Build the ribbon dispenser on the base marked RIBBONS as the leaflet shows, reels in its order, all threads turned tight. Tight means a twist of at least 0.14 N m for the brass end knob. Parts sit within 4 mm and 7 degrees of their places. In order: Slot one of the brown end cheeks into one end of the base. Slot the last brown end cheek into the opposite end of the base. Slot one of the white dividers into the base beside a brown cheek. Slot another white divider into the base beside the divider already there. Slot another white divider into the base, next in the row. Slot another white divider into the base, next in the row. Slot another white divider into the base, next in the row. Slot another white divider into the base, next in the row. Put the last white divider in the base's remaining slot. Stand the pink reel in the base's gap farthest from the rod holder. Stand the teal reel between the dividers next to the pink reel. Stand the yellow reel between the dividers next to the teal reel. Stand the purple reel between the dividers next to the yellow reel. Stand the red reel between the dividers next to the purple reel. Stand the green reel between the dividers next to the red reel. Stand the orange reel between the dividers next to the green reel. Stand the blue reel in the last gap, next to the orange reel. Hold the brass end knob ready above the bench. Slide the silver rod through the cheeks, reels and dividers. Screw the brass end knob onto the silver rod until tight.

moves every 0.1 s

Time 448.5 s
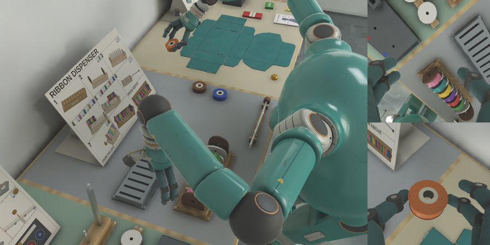C544 R487711581440579484462490592061t500464645i512552647m488532646e597656597 L485697398500600500458500591088t500552645i512446646m488449647e532650341

R513499447504488487500e481488493
R513499447505488487500
R513499447505489487500
R514500447505489487500
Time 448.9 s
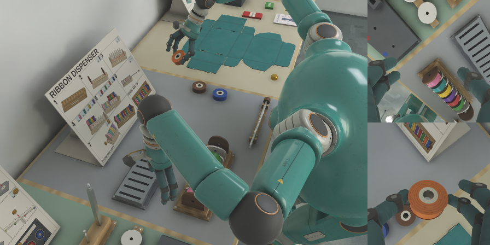C544 R494711558460590482445492583061t500464645i512552647m488532646e588652594 L485697398500600500458500591088t500552645i512446646m488449647e531651341

R513499446506488487500
R513499446507488487500e464489481
R513500446507489488500e463487477
R514500446508489489500
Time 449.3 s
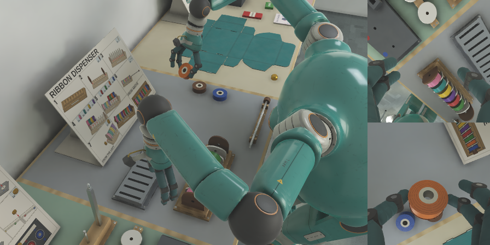C544 R499711538478596486432495573061t500464645i512552647m488532646e573647586 L485697398500600500458500591088t500552645i512446646m488449647e531651341

R514499446508489489500
R514499446509489489500
R513500446509488489500
R513500446509488490500e462490453
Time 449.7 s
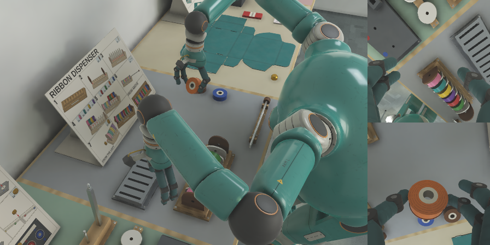C544 R506711515495600497421498561061t500464645i512552647m488532646e556643571 L485697398500600500458500591088t500552645i512446646m488449647e531651341

R514500446510489491500
R515499446511489491500
R515500446511489491500
R514500445511489492500
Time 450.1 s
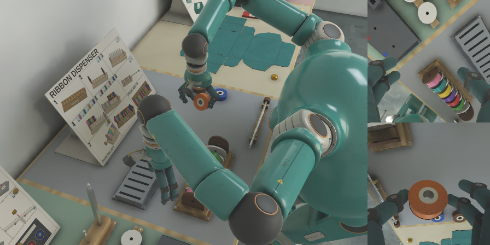C544 R513711489510598516411502545061t500464645i512552647m488532646e542641546 L485697398500600500458500591088t500552645i512446646m488449647e531651341

R514500445511489493500
R515501446511489494500e488501428
R515502447512489494500e495504427
R514508450511489495500e499511427
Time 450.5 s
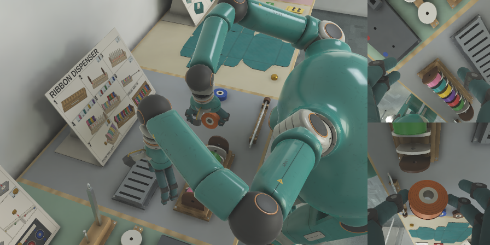C544 R520711466515593535405504531061t500464645i512552647m488532646e536641515 L485697398500600500458500591088t500552645i512446646m488449647e531651341

R512516455510490495500
R508521471506494497500
R504523487503498499500
R501515497
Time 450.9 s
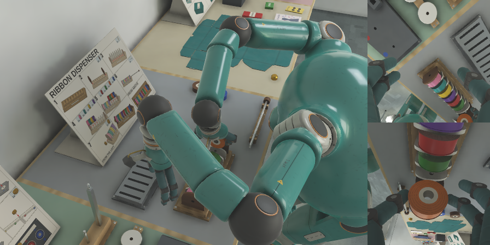C544 R523719453516587546403506522061t500464645i512552647m488532646e537649496 L485697398500600500458500591088t500552645i512446646m488449647e531651341

hold
hold
hold
R497501501498499502500
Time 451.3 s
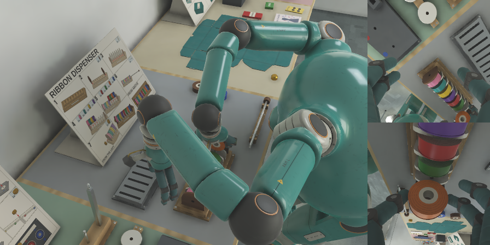C544 R523721453515587546403505522061t500464645i512552647m488532646e537650495 L485697398500600500458500591088t500552645i512446646m488449647e531651341

R496502502498499503500
R497504501499500502500
R499507500
R499512500
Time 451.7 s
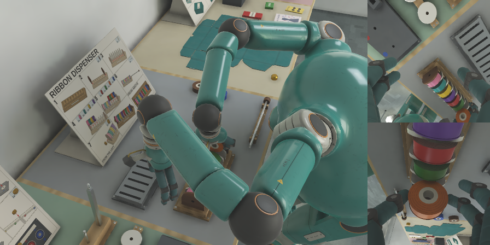C544 R522723453513589545402503521061t500464645i512552647m488532646e536650496 L485697398500600500458500591088t500552645i512446646m488449647e531651341

R499516500
R499520500
R500522500e499510498
R500518500e500506498
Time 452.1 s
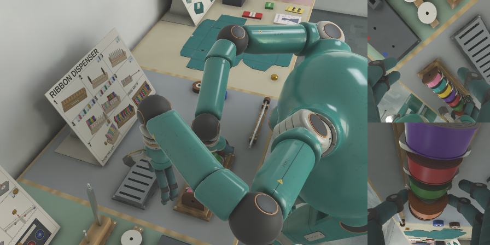C544 R522732453513589545402503521061t500464645i512552647m488532646e535655496 L485697398500600500458500591088t500552645i512446646m488449647e531651341

R499512500e500505500
R500507500
R500505500
hold
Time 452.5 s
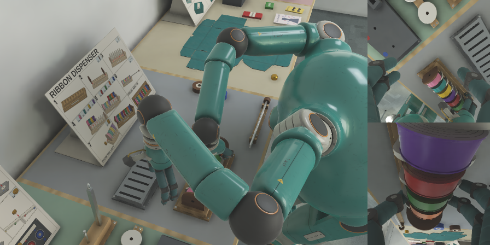C544 R522735453513589545402503521061t500464645i512552647m488532646e535657495 L485697398500600500458500591088t500552645i512446646m488449647e532650341

hold
hold
Rt500481500m500520500
Rt500471497m500522500
Rt500472497m500522500
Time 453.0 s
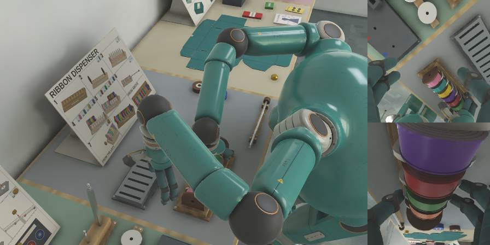C544 R522735453512589545402503521080t500450645i512552647m488544647e535657495 L485697398500600500458500591088t500552645i512446646m488449647e532651341

Rt500489499m500514499
Rt500505502m500503500
Rt500510502m500498500
Rt500509501m500496500
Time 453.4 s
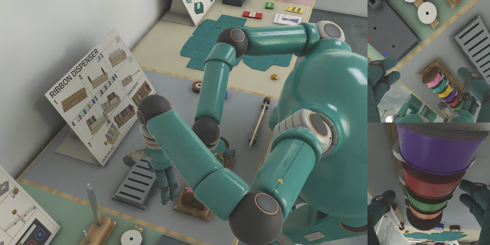C544 R522735453512589545402503521093t500443645i512552647m488554646e535657495 L485697398500600500458500591088t500552645i512446646m488449647e532651341

hold
hold
R500488500
R500473501499500500500
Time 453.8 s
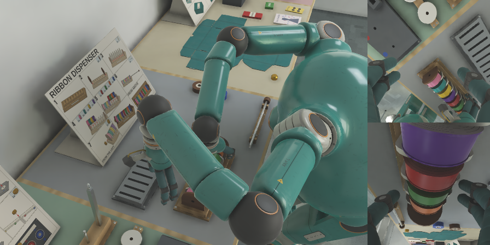C544 R522733453512589545402503521087t500448645i512552647m488552646e535656495 L485697398500600500458500591088t500552645i512446646m488449647e532651341

R501461508496498501500
R502457518493496503500e501465536
R503467531487493504500e502465559
R505481542482490505500e504476581
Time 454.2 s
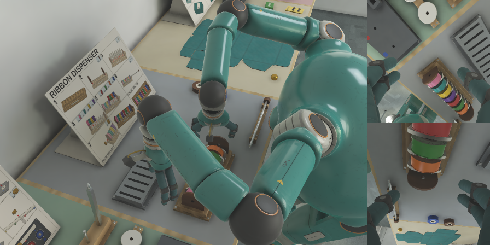C544 R523716463505595531401501513087t500448645i512552647m488552646e536643511 L485697398500600500458500591088t500552645i512446646m488449647e531651341

R506491551478488505500e510491597
R507497556475487504500e521505606
R508500559474487502500e535517609
R508500559474486502500e549525601
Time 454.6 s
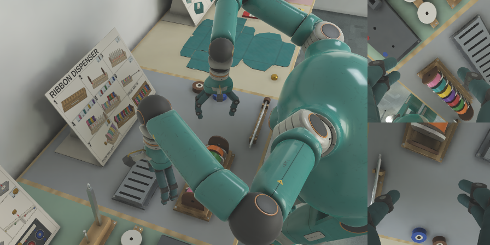C544 R526715486498600494400497493087t500448645i512552647m488552646e545644555 L485697398500600500458500591088t500552645i512446646m488449647e531651341

R507501559475486501500e562531592
R506501559475486499500e569532575
R506501559474486497500e570530558
R505501558474486496500
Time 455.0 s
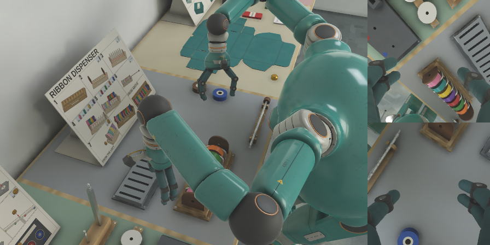C544 R529715510505590456404492474087t500448645i512552647m488552646e573657589 L485697398500600500458500591088t500552645i512446646m488449647e532651341

R505502558474486496500
R505502557475485495500
R505503556475485494500
R504505555475485493500
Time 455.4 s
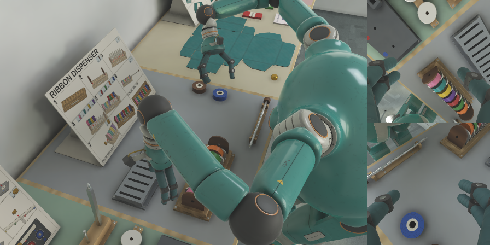C544 R531716534523567429410487459087t500448645i512552647m488552646e589667597 L485697398500600500458500591088t500552645i512446646m488449647e532651341

R504514548478487493500e490524498
R503526538483489493500e482526494
R502531523489493495500e484525494
R501530510495496498500
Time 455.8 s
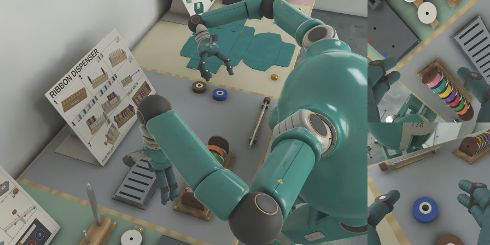C544 R533726548537547420414484451087t500448645i512552647m488552646e585678595 L485697398500600500458500591088t500552645i512446646m488449647e531651341

R501520502
R500508499
hold
hold
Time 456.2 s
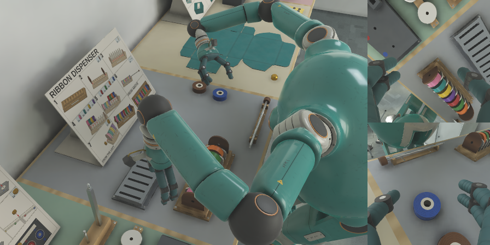C544 R533729548538547420415484450087t500448645i512552647m488552646e583681595 L485697398500600500458500591088t500552645i512446646m488449647e531651341

R500509496
R501520493501500499500
R502525492
R502526494
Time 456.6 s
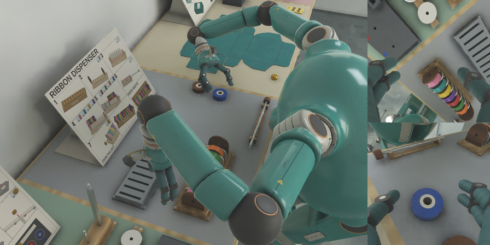C544 R534738546539547421415485450087t500448645i512552647m488552646e582684594 L485697398500600500458500591088t500552645i512446646m488449647e531651341

R501523496
R501519498
R501510499
hold
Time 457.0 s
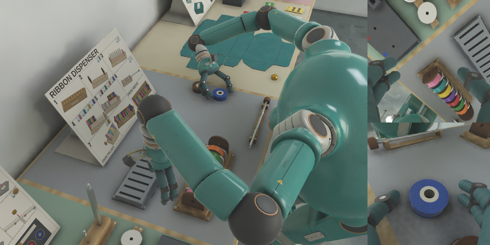C544 R534744545539547421415485450087t500448645i512552647m488552646e582689593 L485697398500600500458500591088t500552645i512446646m488449647e531651341

R500500500
hold
Rt500507500m500491500
Rt500517500m500480500
Rm500481500
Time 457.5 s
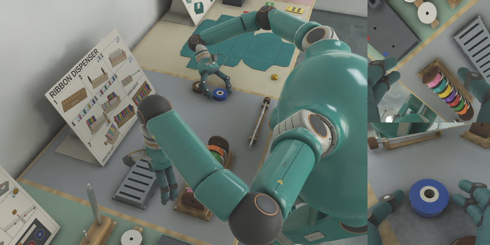C544 R534744545539547421415485450070t500458645i512552647m488540646e582689593 L485697398500600500458500591088t500552645i512446646m488449647e531651341

hold
hold
Rt500504500m500495500
Rt500507500m500493500
Rt500509500m500491500
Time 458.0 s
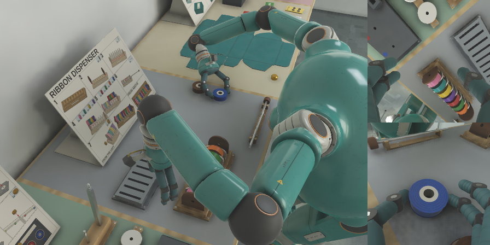C544 R534744545539547421415485450061t500464646i512552647m488534647e582689593 L485697398500600500458500591088t500552645i512446646m488449647e531651341

Rt500509499m500488499
Rt500509499m500486498
Rm500483497
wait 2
R500487500e500490502
R500471500e503482504
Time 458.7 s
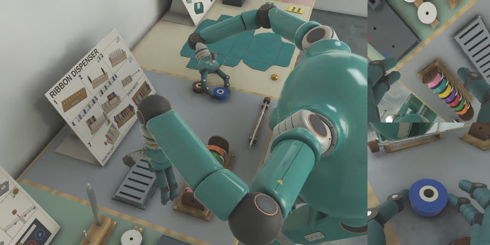C544 R534742545539547421415485450061t500464646i512552647m488533648e582687593 L485697398500600500458500591088t500552645i512446646m488449647e531651341

R500455500e505477505
R501447498e509474506
R500445490505502502500e511469506
R499450479510505504500e514466505
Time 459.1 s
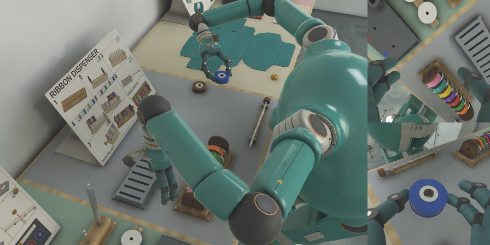C544 R534718542536552423414486451061t500464646i512552647m488533648e586676596 L485697398500600500458500591088t500552645i512446646m488449647e531651341

R498465463518510507500e516467504
R497484449525515508500e510470501
R497493443528516508500
R496496442529516507500
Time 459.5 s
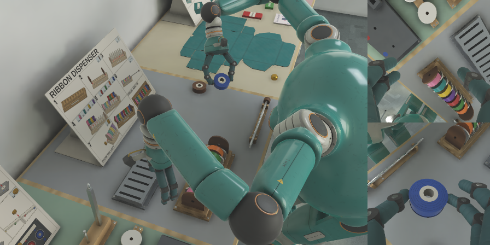C544 R532711521514581443407491465061t500464646i512552647m488533648e589662596 L485697398500600500458500591088t500552645i512446646m488449647e531651341

R495499442529517506500
R494499442529517505500
R494499442528516503500e429464446
R494499443528516501500
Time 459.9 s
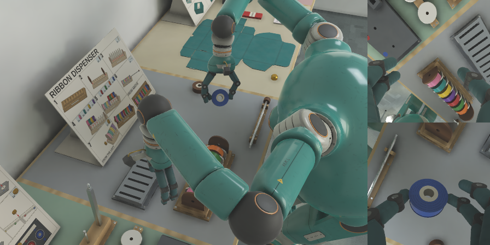C544 R530712499500597476402495482061t500464646i512552647m488533648e564650581 L485697398500600500458500591088t500552645i512446646m488449647e531651341

R495499444528516499500
R495499445527516498500
R495500446527515496500
R495502446526514495500
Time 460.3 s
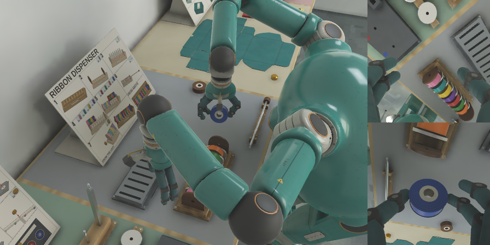C544 R527711474503597522400502508061t500464646i512552647m488533648e540638540 L485697398500600500458500591088t500552645i512446646m488449647e531650341

R496506449524513494500
R497511461518510495500e495512424
R498514475512506497500e500513450
R499509489
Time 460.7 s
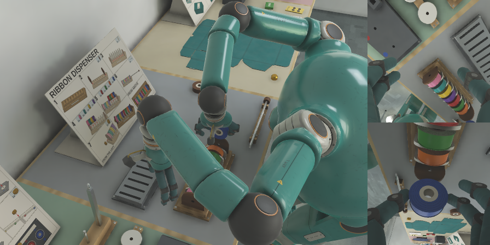C544 R526716460513589544402504522061t500464646i512552647m488533648e537642506 L485697398500600500458500591088t500552645i512446646m488449647e531651341

R500503497
hold
hold
R498500500501500500500
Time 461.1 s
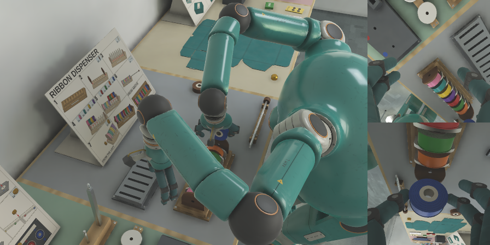C544 R526716460513589544402503521061t500464646i512552647m488533648e537643504 L485697398500600500458500591088t500552645i512446646m488449647e531651341

R497501500
R498503499
R499507499
R500512500
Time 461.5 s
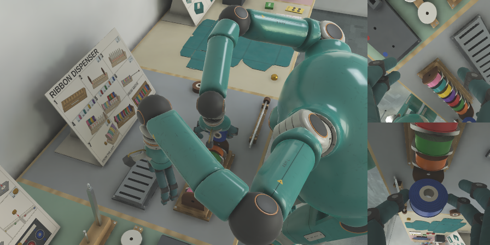C544 R525718460513588545402503521061t500464646i512552647m488533648e537644503 L485697398500600500458500591088t500552645i512446646m488449647e531651341

R500515500
R499519500
R499522500
R500523500
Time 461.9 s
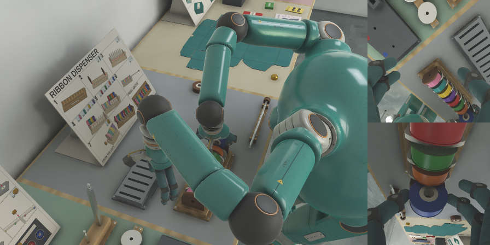C544 R525727460513588545402503521061t500464646i512552647m488533648e535649503 L485697398500600500458500591088t500552645i512446646m488449647e531651341

R500523500
R499518500
R500511500e500504496
R500507500
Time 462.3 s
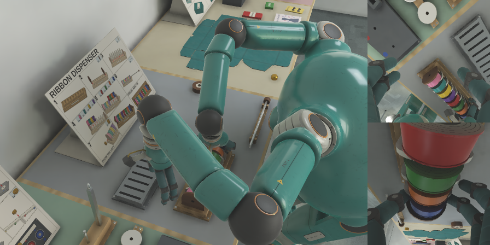C544 R524733460513588545402503521061t500464646i512552647m488533648e534653501 L485697398500600500458500591088t500552645i512446646m488449647e531651341

R500505500
hold
hold
Rt500490500m500510500
Rt500472498m500523500
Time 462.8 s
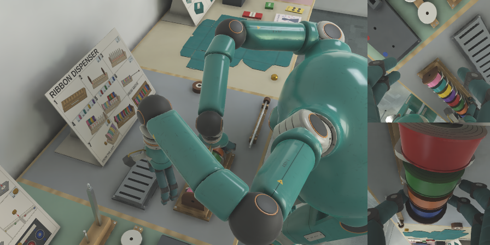C544 R524734460513588545402503521066t500460646i512552647m488535648e534653501 L485697398500600500458500591088t500552645i512446646m488449647e531651341

Rt500471497
Rm500520498
Rt500501500m500504499
Rt500509501m500498499
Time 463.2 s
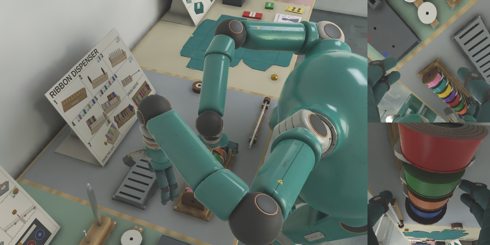C544 R524734460513588545402503521098t500439644i512552647m488556647e534654501 L485697398500600500458500591088t500552645i512446646m488449647e531651341

Rt500511502m500495500
hold
Rm500498500
hold
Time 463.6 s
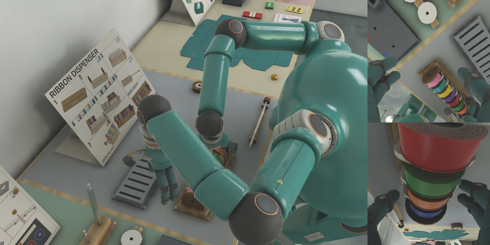C544 R524734460513588545402503521087t500447646i512552647m488552647e534654501 L485697398500600500458500591088t500552645i512446646m488449647e531651341

hold
hold
R500489500
R500478500
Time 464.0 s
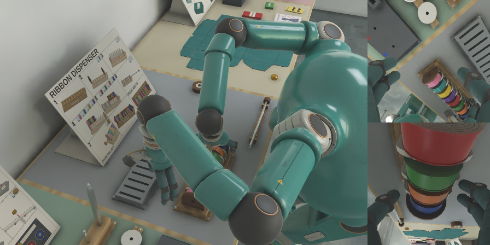C544 R524731460512588545402503521087t500447646i512552647m488551647e534653502 L485697398500600500458500591088t500552645i512446646m488449647e531651341

R500467500
R500463500
R500467500
R500476500e505484499
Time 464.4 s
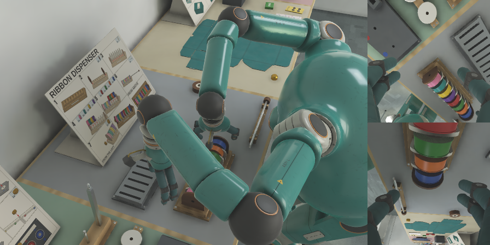C544 R525717460513589545402503521087t500447646i512552647m488551647e536645504 L485697398500600500458500591088t500552645i512446646m488449647e531651341

R500487501501500500500e503491498
R500496500e501498499
hold
hold
hold
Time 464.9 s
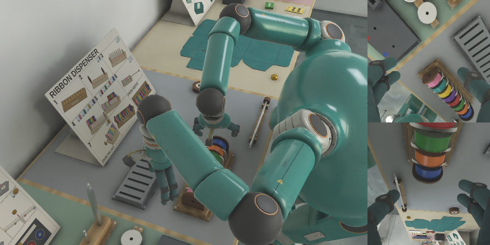C544 R524715460513588545402503521087t500447646i512552647m488551647e537643503 L485697398500600500458500591088t500552645i512446646m488449647e531651341

B500495500
B501488500
B501480500
B502474500
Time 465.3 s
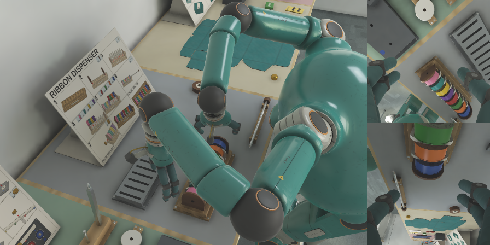C544 R526715464513588546402503521087t500447646i512552647m488551647e538643508 L486697402500600500458500591088t500552645i512446646m488449647e533651346

B502470500
B502469499
B502470499
B502474500
